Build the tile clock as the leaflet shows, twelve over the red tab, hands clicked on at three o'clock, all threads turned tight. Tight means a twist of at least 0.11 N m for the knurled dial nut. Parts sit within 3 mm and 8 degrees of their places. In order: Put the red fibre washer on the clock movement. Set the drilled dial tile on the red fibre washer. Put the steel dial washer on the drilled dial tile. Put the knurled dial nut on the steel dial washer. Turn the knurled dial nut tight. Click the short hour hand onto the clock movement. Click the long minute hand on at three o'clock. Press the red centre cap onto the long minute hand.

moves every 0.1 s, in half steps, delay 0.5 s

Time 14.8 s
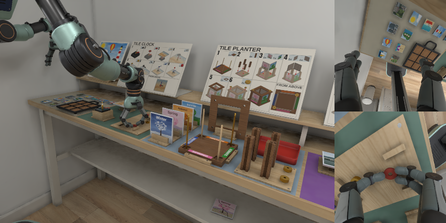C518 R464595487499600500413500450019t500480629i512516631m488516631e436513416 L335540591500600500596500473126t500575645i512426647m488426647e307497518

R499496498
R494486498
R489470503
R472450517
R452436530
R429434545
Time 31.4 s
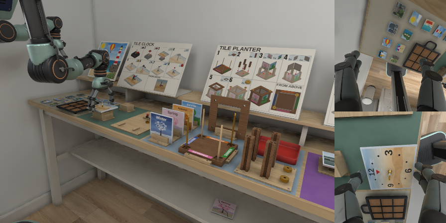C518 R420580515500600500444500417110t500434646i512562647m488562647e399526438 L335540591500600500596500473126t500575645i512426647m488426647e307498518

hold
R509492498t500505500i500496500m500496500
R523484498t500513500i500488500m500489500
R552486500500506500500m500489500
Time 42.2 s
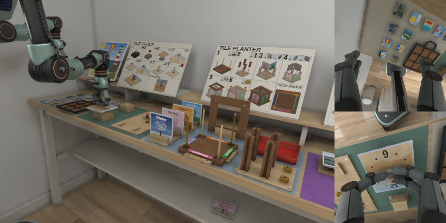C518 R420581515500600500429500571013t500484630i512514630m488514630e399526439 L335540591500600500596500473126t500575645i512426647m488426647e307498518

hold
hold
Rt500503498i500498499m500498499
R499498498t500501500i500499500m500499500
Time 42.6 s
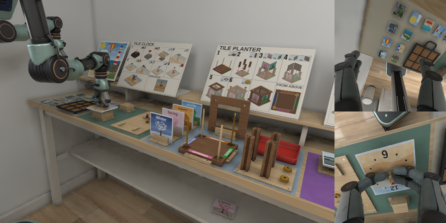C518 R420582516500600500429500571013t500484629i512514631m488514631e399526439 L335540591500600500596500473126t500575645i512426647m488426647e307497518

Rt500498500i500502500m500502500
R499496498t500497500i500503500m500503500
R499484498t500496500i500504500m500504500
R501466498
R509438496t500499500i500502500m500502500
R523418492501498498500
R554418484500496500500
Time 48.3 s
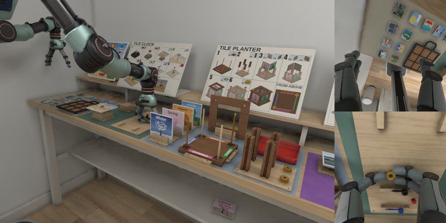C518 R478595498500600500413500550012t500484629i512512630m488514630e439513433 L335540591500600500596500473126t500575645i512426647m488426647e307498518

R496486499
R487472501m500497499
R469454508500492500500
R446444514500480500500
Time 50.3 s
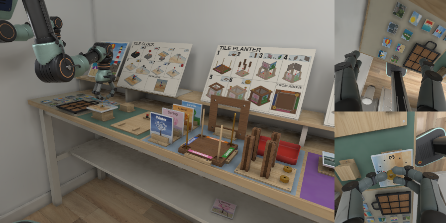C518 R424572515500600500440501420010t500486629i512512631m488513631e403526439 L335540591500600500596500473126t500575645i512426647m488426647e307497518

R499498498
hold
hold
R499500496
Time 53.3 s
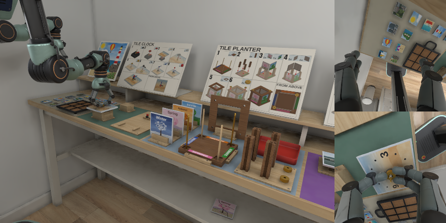C518 R420581515500600500418500443010t500485629i512512630m488513631e399526439 L335540591500600500596500473126t500575645i512426647m488426647e307498518

R496498499500616500500
R496498499500618500500
R496498499500618500500
R498498499500616500500
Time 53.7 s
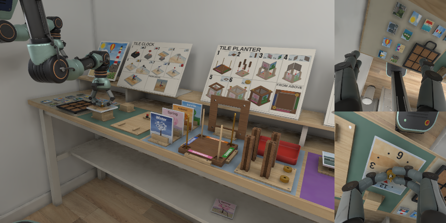C518 R420581515500600500403500523010t500485629i512512630m488513631e399526438 L335540591500600500596500473126t500575645i512426647m488426647e307498518

R498498499500618500500
R498498499500618500500
R498498499500616500500
R498498499500616500500
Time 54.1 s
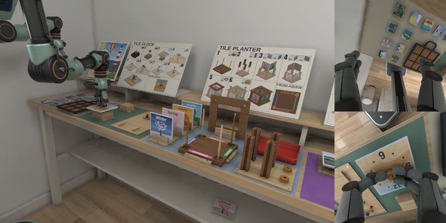C518 R420581515500600500452500588010t500485629i512512630m488513631e399526438 L335540591500600500596500473126t500575645i512426647m488426647e307497518

R498498499500614500500
R498498499500616500500
R498498499500614500500
R498498499500614500500
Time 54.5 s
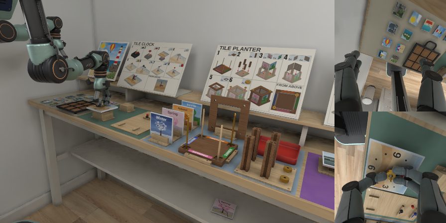C518 R420581515500600500536500593010t500485629i512512630m488513631e399526438 L335540591500600500596500473126t500575645i512426647m488426647e307498518

R498498499500616500500
R498498499500616500500
R498498499500614500500
R499498498502616501500
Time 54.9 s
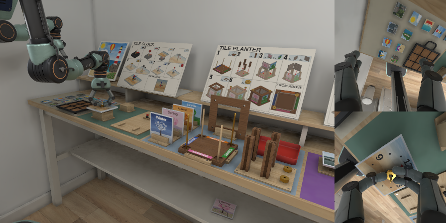C518 R420581516500600500593500536010t500486629i512512630m488513631e399526439 L335540591500600500596500473126t500575645i512426647m488426647e307497518

R499498498502616501500
R499498498500616500500
R501498498500600500500
R501498498500584500500
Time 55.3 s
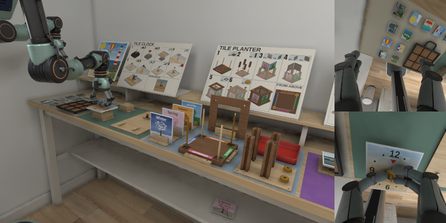C518 R420581516500600500589500454010t500486629i512512631m488513631e399526439 L335540591500600500596500473126t500575645i512426647m488426647e307497518

R501498498500550500500
R499498498500520500500
hold
R499498498501500498500
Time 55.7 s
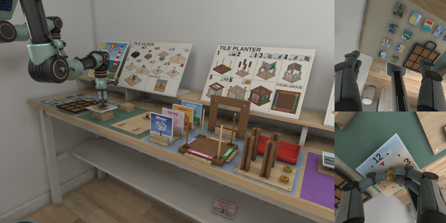C518 R420581516500600500525500403010t500486629i512512631m488513631e399526439 L335540591500600500596500473126t500575645i512426647m488426647e307498518

hold
hold
hold
hold
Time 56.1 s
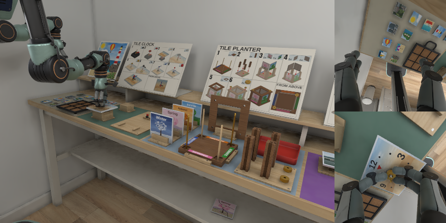C518 R420581516500600500495500400010t500486629i512512631m488513631e399526439 L335540591500600500596500473126t500575645i512426647m488426647e307498518

hold
R501498498
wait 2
Rt500506497i500494497m500493496
R501498498500498500500t500503499i500497499m500497499
R499498498500496500500t500499500i500501500m500501500
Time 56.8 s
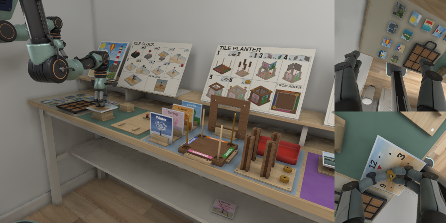C518 R420581516500600500495500400010t500486629i512512631m488513631e399526439 L335540591500600500596500473126t500575645i512426647m488426647e307498518

R499498498500490500500t500498500i500502500m500502500
R499498498502474501500t500497500i500503500m500503500
R499498498502450501500t500496500i500505500m500505500
R498498499500420500500t500495500i500506500m500506500
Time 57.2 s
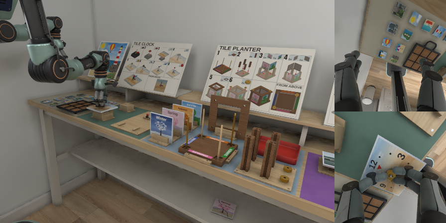C518 R420581516500600500495500400010t500486630i512512631m488513631e399526439 L335540591500600500596500473126t500575645i512426647m488426647e307498518

R498498499500398500500
R498498499500384500500
R499498498500382500500
R499498498500380500500
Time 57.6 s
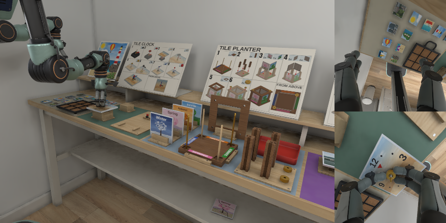C518 R420581516500600500510500400015t500483630i512514631m488515631e399526439 L335540591500600500596500473126t500575645i512426647m488426647e307498518

R499498498500380500500
R499498498500382500500
R499498498500384500500
R499498498500382500500
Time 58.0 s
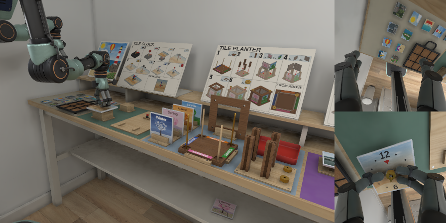C518 R420581516500600500575500433024t500479630i512519631m488520631e399526439 L335540591500600500596500473126t500575645i512426647m488426647e307498518

R499498496500384500500
R499498496500382500500
R501498498500382500500
R501498498500382500500
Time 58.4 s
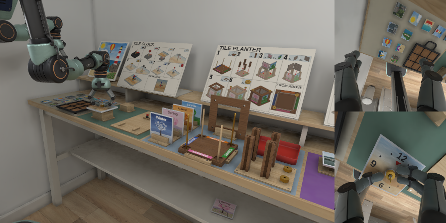C518 R420581516500600500599500515025t500478630i512520631m488520631e399526439 L335540591500600500596500473126t500575645i512426647m488426647e307497518

R501498498500382500500
R501498498500382500500
R500498500500380500500
R498498499500382500500
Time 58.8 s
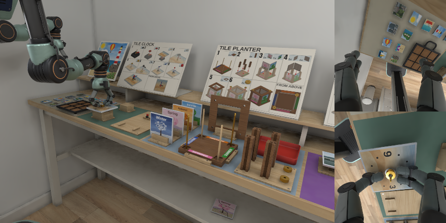C518 R420581515500600500554500584025t500478630i512520631m488521631e399526438 L335540591500600500596500473126t500575645i512426647m488426647e307498518

R498498499500382500500
R501498498500382500500
R501498498500382500500
R500498500500382500500
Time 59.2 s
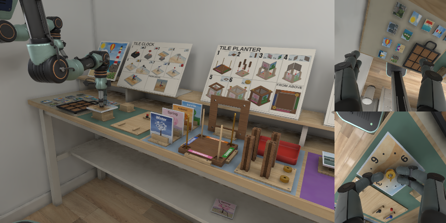C518 R420581515500600500470500596025t500478630i512520631m488521631e399526438 L335540591500600500596500473126t500575645i512426647m488426647e307498518

R498498499500382500500
R498498499500384500500
R498498499500382500500
R498498499500382500500
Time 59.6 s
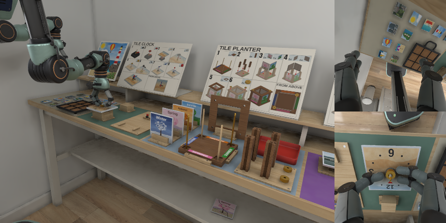C518 R421581515500600500408500540025t500478630i512520631m488521631e399526438 L335540591500600500596500473126t500575645i512426647m488426647e307497518

R499498498500392500500
R499498498501430498500
R499498498501472498500
hold
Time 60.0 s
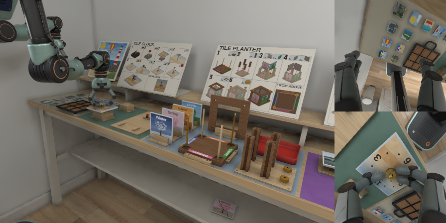C518 R420581516500600500411500455025t500478630i512520631m488521631e399526439 L335540591500600500596500473126t500575645i512426647m488426647e307498518

hold
Rt500506500i500495500m500495500
R500498500500502500500t500507500m500494500
R500498500500504500500i500495500
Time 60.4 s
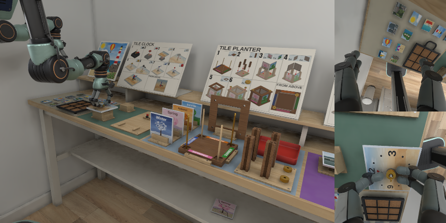C518 R420581516500600500454500411025t500478630i512520631m488521631e399526439 L335540591500600500596500473126t500575645i512426647m488426647e307498518

R499498498500506500500t500504500i500494500m500494500
R499498498500508500500t500498500i500494500m500494500
R499500498500514500500t500498499i500499499m500499499
R499500498502534501500t500502497i500498498m500498498
R501500498502558501500t500507496i500496497m500497497
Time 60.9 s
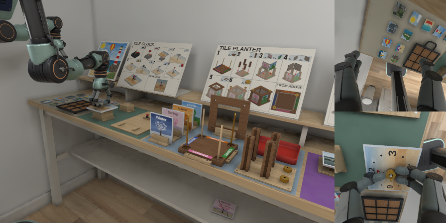C518 R420581516501600500454500411017t500483630i512517631m488517631e399526439 L335540591500600500596500473126t500575645i512426647m488426647e307498518

R501498498500584500500t500509495i500494497m500494496
R501498498500604500500
R499498498500614500500t500508497i500493497m500492497
R499498498500614500500m500492496
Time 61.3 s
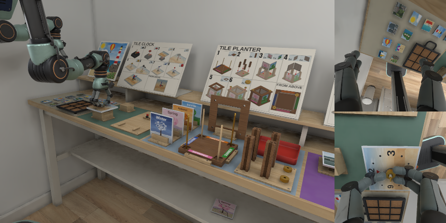C518 R420581516500600500448500415013t500483630i512513631m488513632e399526439 L335540591500600500596500473126t500575645i512426647m488426647e307497518

R499498498500616500500
R499498498500616500500
R499498498500614500500
R499498498500614500500
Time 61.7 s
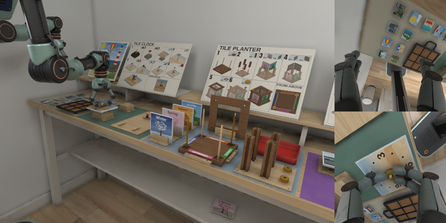C518 R421582516500600500410500457010t500485628i512512630m488513630e399526439 L335540591500600500596500473126t500575645i512426647m488426647e307497518

R499498498502614501500
R499498498500616500500
R499498498500616500500
R499498498501618498500
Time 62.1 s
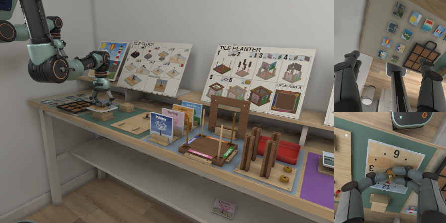C518 R420581515500600500408500539010t500485629i512512631m488513631e399526439 L335540591500600500596500473126t500575645i512426647m488426647e307497518

R499498498501618498500
R498498499500616500500
R498498499500618500500
R498498499502616501500
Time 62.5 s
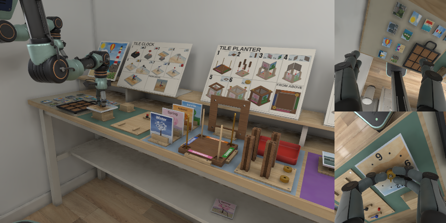C518 R420581515500600500467500594010t500486629i512512631m488513631e399526438 L335540591500600500596500473126t500575645i512426647m488426647e307497518

R499498498502616501500
R501498498500614500500
R501498498500616500500
R500498500500616500500
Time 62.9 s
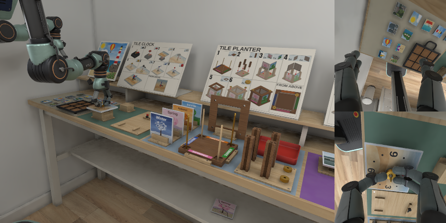C518 R420581515500600500549500587010t500486629i512512631m488513631e399526438 L335540591500600500596500473126t500575645i512426647m488426647e307498518

R500498500500616500500
R501498498500616500500
R499498498500618500500
R501498498500616500500
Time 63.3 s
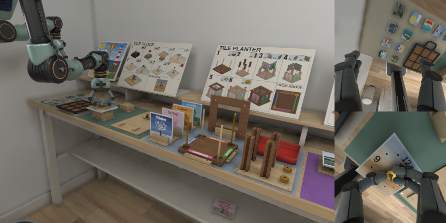C518 R420581515500600500598500521010t500486629i512512631m488513631e399526438 L335540591500600500596500473126t500575645i512426647m488426647e307498518

R501498498500616500500t500507497m500491494
R499498498500596500500
R498498499500570500500
R498498499500540500500
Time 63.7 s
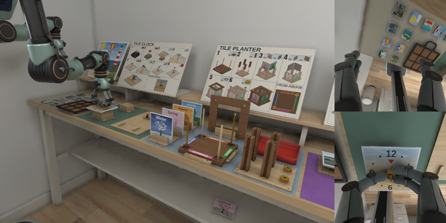C518 R420581516500600500580500440010t500486629i512512631m488513631e399526439 L335540591500600500596500473126t500575645i512426647m488426647e307498518

R498498499500518500500
hold
hold
R499498498500498500500t500505498i500494496m500492495
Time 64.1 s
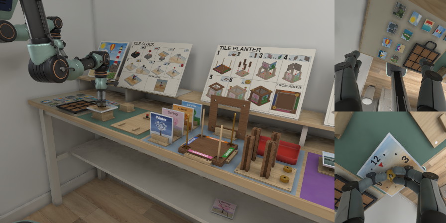C518 R420581516500600500513500401010t500485629i512512631m488513631e399526439 L335540591500600500596500473126t500575645i512426647m488426647e307498518

R499498498502496501500t500502499i500497498m500497498
R499498498502494499500t500499500i500501500m500501500
R499498498501490498500t500498500i500502500m500502500
R499498498500474500500t500497500i500504500m500504500
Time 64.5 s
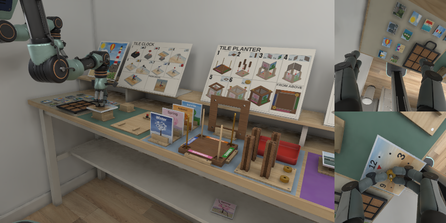C518 R420582516500600500494500400010t500486629i512512631m488513631e399526439 L335540591500600500596500473126t500575645i512426647m488426647e307498518

R499498498500450500500t500496500i500505500m500505500
R501498498500420500500t500494500i500506500m500506500
R498498499500398500500t500496500
R498498499500386500500t500499500
